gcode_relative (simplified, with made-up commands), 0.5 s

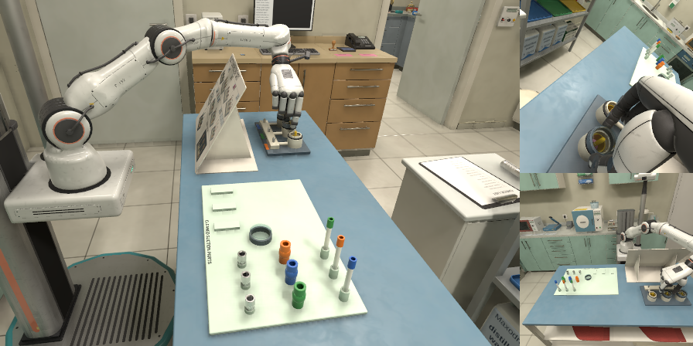R 744 172 72, 0 -1 -100, 9 -100 1, 28, tips 22 32 176, 21 100 178, 9 64 89, -14 61 79, -31 59 72. Base. Camera 440 -939 541, 15 84 -52, 99 -16 4

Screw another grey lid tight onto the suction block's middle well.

G91 G1 X0.0 Y0.0 Z0.0 A0.0 B0.0 C0.0 S37.9
M100 (thumb) 0.1 -8.0 0.5
M100 (index) -0.2 10.3 0.2
M100 (middle) 0.0 -1.1 8.2
M100 (ring) -0.1 -2.7 6.1
M100 (little) 0.2 -1.7 4.3
